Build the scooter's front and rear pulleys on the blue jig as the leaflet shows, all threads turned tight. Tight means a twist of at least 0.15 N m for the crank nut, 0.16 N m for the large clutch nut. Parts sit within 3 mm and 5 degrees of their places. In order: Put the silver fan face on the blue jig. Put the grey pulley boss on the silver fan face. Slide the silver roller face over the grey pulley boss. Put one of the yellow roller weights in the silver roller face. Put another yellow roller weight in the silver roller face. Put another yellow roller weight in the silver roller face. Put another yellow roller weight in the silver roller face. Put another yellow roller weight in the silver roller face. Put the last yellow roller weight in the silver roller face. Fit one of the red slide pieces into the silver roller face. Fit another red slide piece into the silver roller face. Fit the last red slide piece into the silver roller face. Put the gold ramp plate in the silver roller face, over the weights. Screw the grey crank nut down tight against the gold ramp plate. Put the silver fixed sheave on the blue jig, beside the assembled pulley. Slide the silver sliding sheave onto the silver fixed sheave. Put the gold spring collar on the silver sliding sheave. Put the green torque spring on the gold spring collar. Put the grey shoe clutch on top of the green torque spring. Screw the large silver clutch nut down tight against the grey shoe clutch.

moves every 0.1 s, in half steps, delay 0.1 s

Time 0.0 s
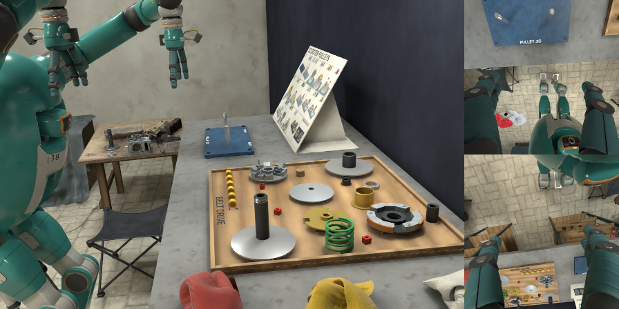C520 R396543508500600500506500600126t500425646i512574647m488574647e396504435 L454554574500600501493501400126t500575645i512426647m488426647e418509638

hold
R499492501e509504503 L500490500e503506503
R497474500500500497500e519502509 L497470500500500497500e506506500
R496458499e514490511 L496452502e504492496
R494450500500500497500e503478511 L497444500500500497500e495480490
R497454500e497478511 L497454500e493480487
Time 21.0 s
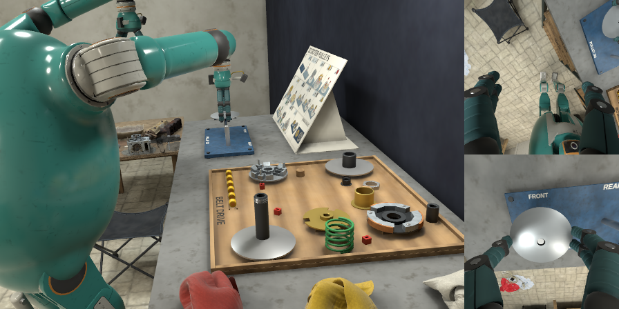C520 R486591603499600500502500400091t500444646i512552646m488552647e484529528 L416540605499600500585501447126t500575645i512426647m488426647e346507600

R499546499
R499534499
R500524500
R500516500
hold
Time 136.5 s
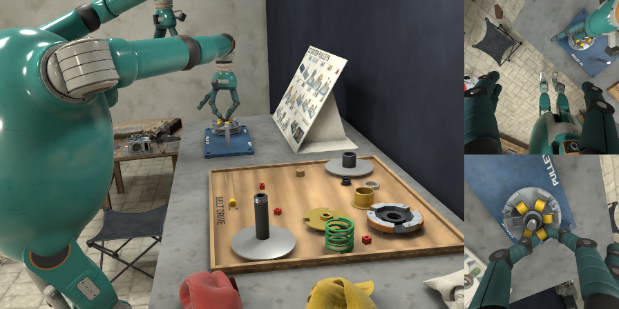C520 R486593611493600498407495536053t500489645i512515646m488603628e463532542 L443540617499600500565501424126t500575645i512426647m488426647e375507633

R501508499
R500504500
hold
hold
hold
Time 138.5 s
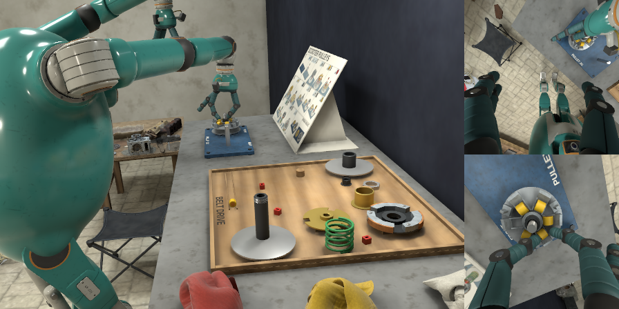C520 R486595611493600497407494536055t500490644i512521646m488603628e460532544 L443540617499600500565501424126t500575645i512426647m488426647e375507633

R500454500e518476492
R501444493500494500500t500500501e553474470
R501448484500488500500t500501499e563476463
R501456476501484501500e562480457
R499476460500484500500i500501500
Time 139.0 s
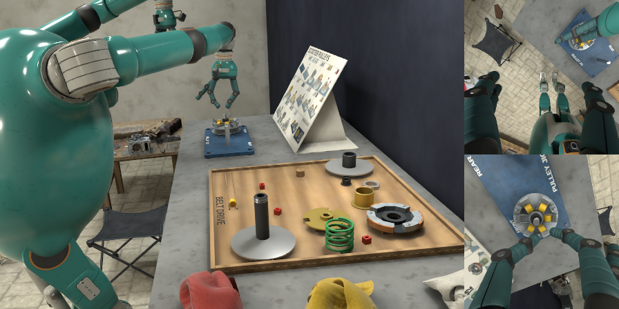C520 R486582608493600497405495531056t500489646i512521646m488603628e468527539 L443540617499600500565501424126t500575645i512426647m488426647e375507633

R500492448500484500500
R500500436500482500500
R499504419500476500500
R499510402500472500500
R500512395501470501500
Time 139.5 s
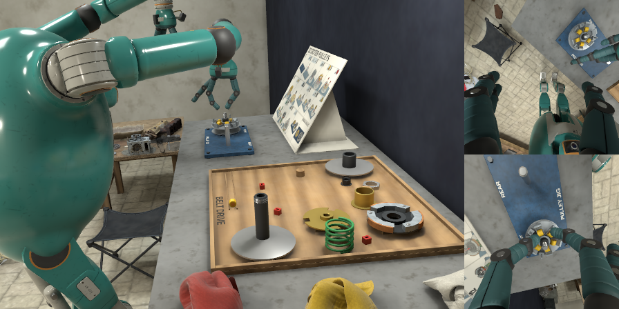C520 R486581590495600496401496512056t500489646i512521646m488603628e488526520 L443540617499600500565501424126t500575645i512426647m488426647e375507633

R501512394501468501500
R501514394500468500500
R503514395500468500500
R503512395500470500500
R503512395500470500500
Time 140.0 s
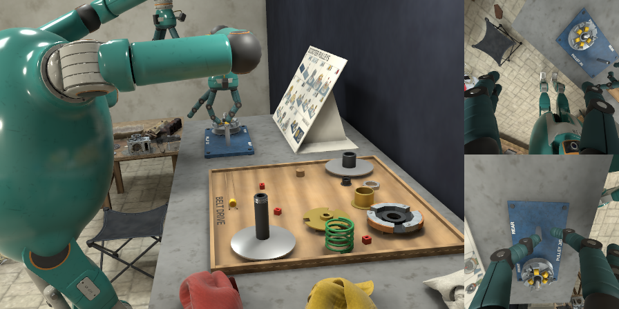C520 R487584561497600497402496483056t500489646i512521646m488603628e502528491 L443540617499600500565501424126t500575645i512426647m488426647e375507633

R501512397500470500500
R503512395500470500500
R503512395500470500500
R503514395500470500500
R503514395500470500500
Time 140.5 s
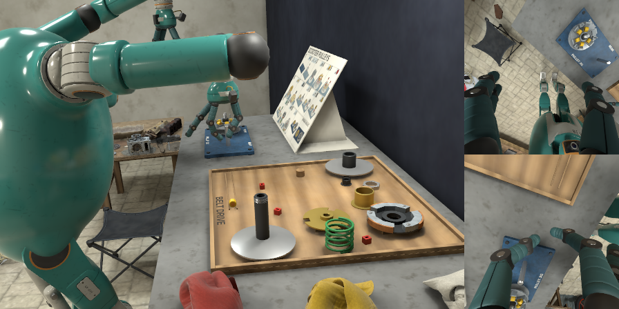C520 R488588532498600497410497455056t500489646i512521646m488603628e504527462 L443540617499600500565501424126t500575645i512426647m488426647e375507633

R504512394500468500500
R503510395500470500500
R503508395500470500500
R503508395500470500500
R504506394500470500500
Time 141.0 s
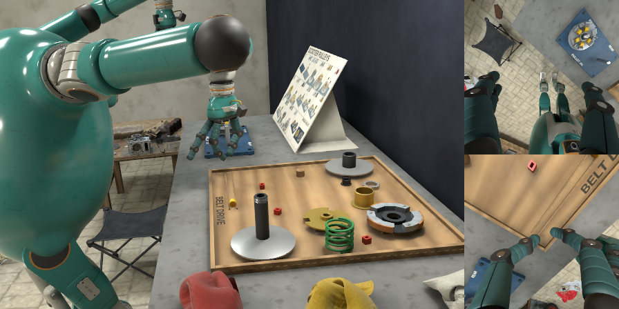C520 R489591502499600498427498431056t500489646i512521646m488603628e493518433 L443540617499600500565501424126t500575645i512426647m488426647e375507633

R503506392501470501500
R501506394503470500500
R504508397501470499500
R504512405500472500500e424448467
R502520431500478500500
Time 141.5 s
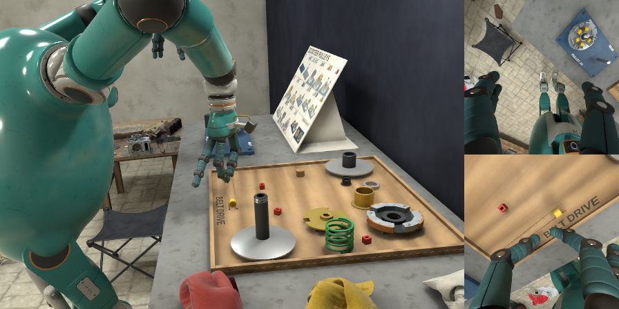C520 R489593473499600500449499414056t500489646i512521646m488603628e470498413 L443540617499600500565501424126t500575645i512426647m488426647e375507633

R502526458500484500500
R502524480500490500500
R503518494
R500510500
hold
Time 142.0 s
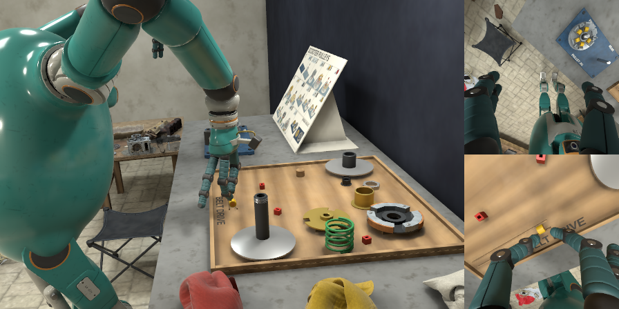C520 R489599465499600500459500409056t500489646i512521646m488603628e464495411 L443540617499600500565501424126t500575645i512426647m488426647e375507633

hold
Rt500498500i500498500
Rt500495500i500495500
hold
hold
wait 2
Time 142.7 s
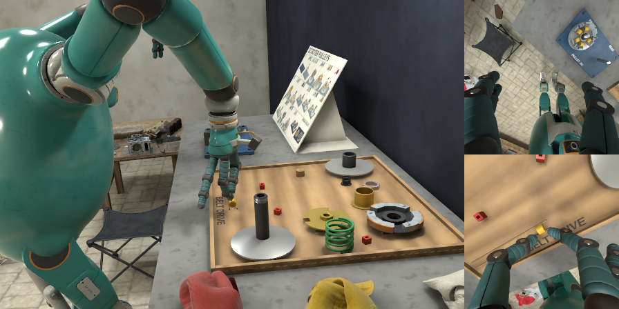C520 R489599465499600500459500409059t500484646i512517646m488603628e464495411 L443540617499600500565501424126t500575645i512426647m488426647e375507633

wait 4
R500512503
R500522503497500500500
R500520500
R500514500
R500510500
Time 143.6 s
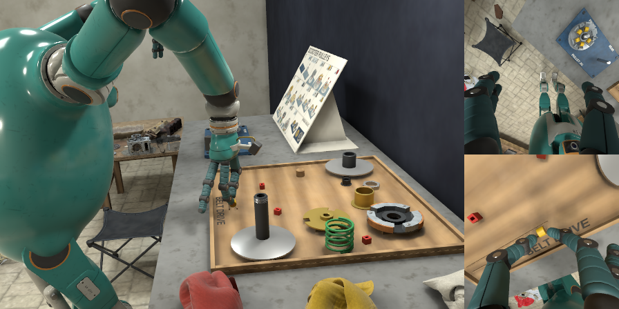C520 R489603465499600499459499409059t500484646i512517646m488603628e467497412 L443540617499600500565501424126t500575645i512426647m488426647e375507633

R500508497
hold
hold
Rt500501499
hold
Ri500498500
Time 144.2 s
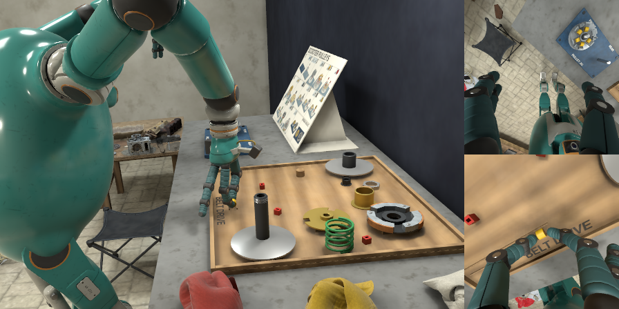C520 R489604465499600499459499409058t500484645i512517646m488603628e468497412 L443540617499600500565501424126t500575645i512426647m488426647e375507633

Rt500504499i500496499
Rt500503500
Rt500503500
Rt500503500
Rt500504500
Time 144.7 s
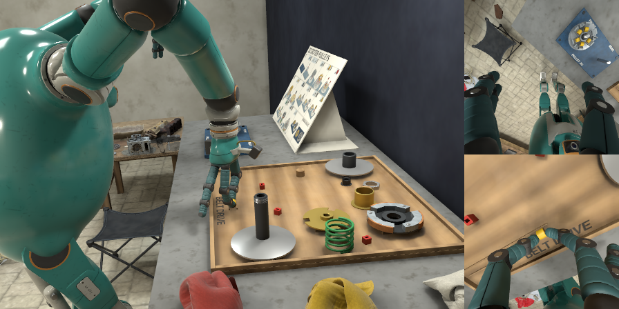C520 R489604465499600499459499409054t500488645i512514646m488603628e468498412 L443540617499600500565501424126t500575645i512426647m488426647e375507633

Ri500498499
Rt500505499i500497499
hold
hold
R499480504500494500500t500503499
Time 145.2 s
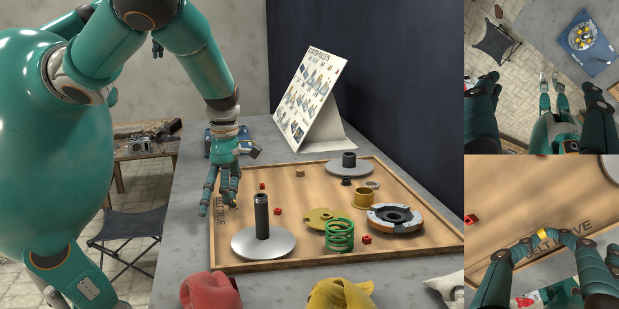C520 R489604465499600499459499409051t500490645i512514646m488603628e468498412 L443540617499600500565501424126t500575645i512426647m488426647e375507633

R500460511500486500500
R502460530500478500500
R501472551500468500500
R502484562500464500500
R503490564500464500500
